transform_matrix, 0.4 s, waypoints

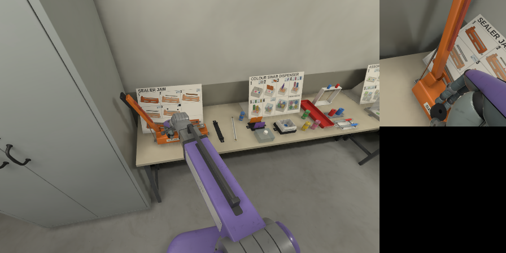R 660 164 133, -2 0 -100, 92 38 -2, 21, tips 15 27 121, 23 63 123, 6 62 123, -8 28 64, -17 31 56. Base. Head -10 47. Camera 34 158 867, 67 -12 -73, -17 -98 0
matrix: -0.383 0.923 -0.023 0.660 0.924 0.383 0.002 0.164 0.011 -0.020 -1.000 0.133; gripper: 0.021; thumb: 0.015 0.027 0.121; index: 0.023 0.063 0.123; middle: 0.006 0.062 0.123; ring: -0.008 0.028 0.064; little: -0.017 0.031 0.056
base: 0.000 0.000 0.000
head: -0.175 0.822

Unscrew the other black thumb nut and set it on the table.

matrix: -0.002 1.000 -0.010 0.637 1.000 0.002 -0.001 0.164 -0.001 -0.010 -1.000 0.076; gripper: 0.006; thumb: 0.016 0.046 0.115; index: 0.022 0.055 0.120; middle: 0.006 0.050 0.118; ring: -0.008 0.028 0.062; little: -0.017 0.031 0.057
